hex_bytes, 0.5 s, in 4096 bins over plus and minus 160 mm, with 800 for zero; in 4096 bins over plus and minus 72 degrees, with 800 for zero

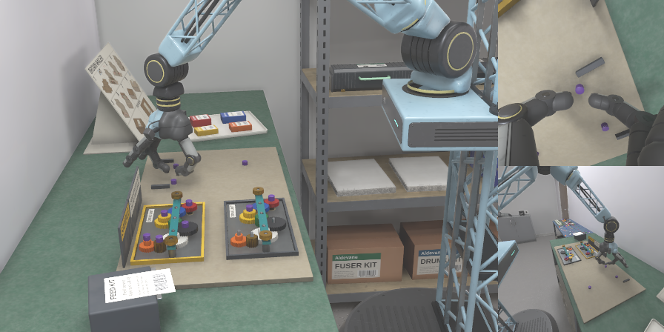R -219 596 1459, -3 100 2, -87 -4 49, 21, tips 0 -23 157, 30 125 157, 0 21 161, -30 124 157. Base. Camera 639, -1 37 93, 100 3 0

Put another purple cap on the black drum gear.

8038008D3800800800DC4800800800800800800800800800800800800800800800
